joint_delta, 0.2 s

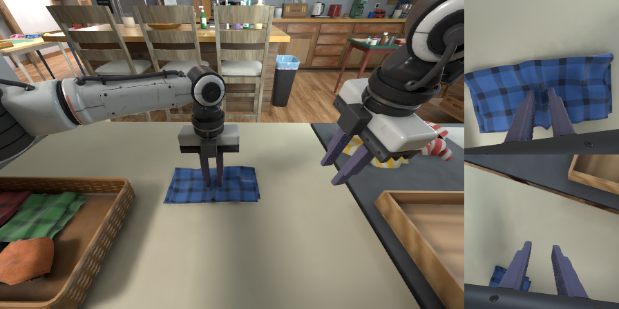R joints 136 48 -117 117 -71 80 -38, 426 -209 906, 21 0 -98, -96 -17 -21, 36. L joints 98 17 -95 82 98 -88 66, 495 49 794, 0 0 -100, 3 -100 0, 21. Torso joints 195. Base. Head 0 40. Camera 155 0 1174, 77 0 -64, 0 -100 0

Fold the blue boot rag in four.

R500500500499500500500500 L498500499500499502500505 B500500500
